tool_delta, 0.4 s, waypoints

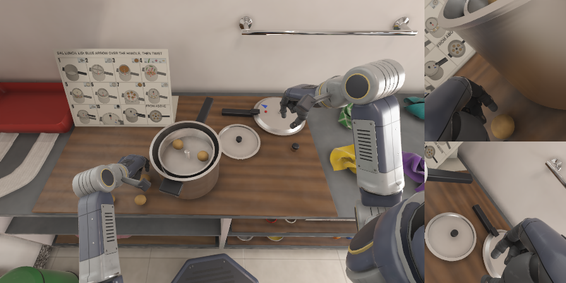R 216 439 389, 0 100 0, -40 0 92, 14, tips 15 26 125, 15 67 125, 7 44 74, -10 40 66, -21 39 60. L -238 653 314, 1 100 1, -18 2 -98, 29, tips 15 -17 125, 15 -78 125, 6 -43 74, -10 -40 66, -21 -39 59. Base. Head -9 54. Camera 694, 0 82 58, 100 0 0

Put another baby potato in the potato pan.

R500500500500500500501t500500500i500499499m500500500r500500500l500500500 L500500507500500500499t500500500i500500500m500500500r500500500l501500499 B500500500 E501500
